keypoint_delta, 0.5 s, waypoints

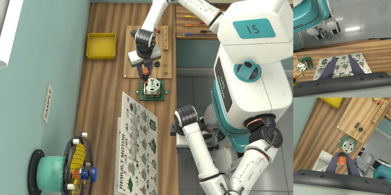R -15 1356 829, 0 100 0, 93 0 36, 31. L 121 1295 473, 0 100 0, -2 0 -100, 51. Base. Camera 1578, 0 89 46, 100 1 0

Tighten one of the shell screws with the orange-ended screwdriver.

R501501500507500515495500484 L500500500 B500500500
